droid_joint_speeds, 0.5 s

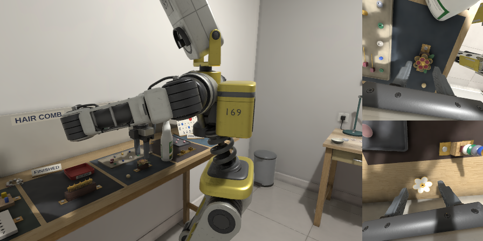R joints 99 63 -122 90 -89 62 -139, 468 -390 34, 9 -2 -100, 25 97 0, 67. L joints 75 13 -89 112 75 -93 166, 310 -20 66, 0 0 -100, -92 39 0, 48. Torso joints 419. Base. Camera -125 729 417, 32 -92 -24, -94 -33 0

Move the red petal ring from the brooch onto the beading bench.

[0.00, 0.00, 0.00, 0.00, 0.00, 0.00, 0.00, 0.39, -0.01, -0.01, -0.01, -0.01, -0.01, 0.00, 0.00, 0.64, 0.000, 0.000, 0.000, 0.000]
